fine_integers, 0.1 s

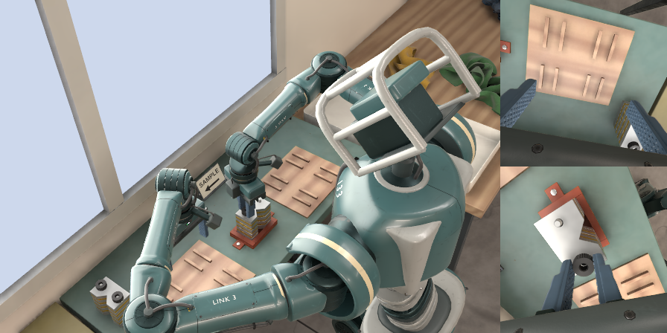R 399 26 111, 0 0 -100, -96 29 0, 24. L 397 242 177, 0 1 -100, 0 100 1, 110. Base. Camera -247 761 1220, 46 -54 -70, -79 -62 -4
39858,2561,11120,-18678,25257,-17,2432,39688,24246,17679,-30,31412,131,11000,0,0,0

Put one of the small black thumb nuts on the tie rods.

39858,2561,10820,-18234,25579,-18,1830,39682,24238,17686,-28,31412,133,11000,-1,1,0
